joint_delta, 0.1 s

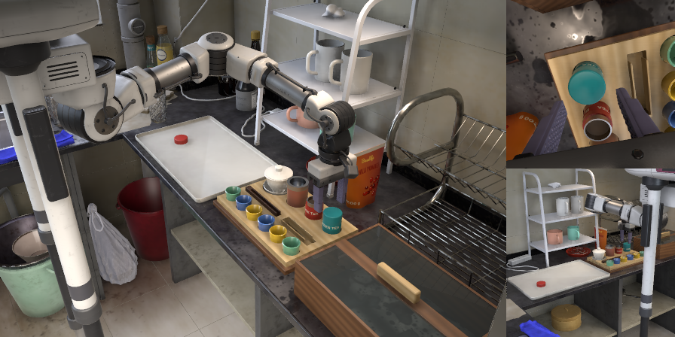R joints -18 98 102 98 -97 -77 12, 699 -259 104, 1 0 -100, -100 0 -1, 61. Torso joints 636. Base. Camera 14 -985 784, 46 72 -51, 84 -54 -1

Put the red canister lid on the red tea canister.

R429526487556483499518500 T501 B500500500
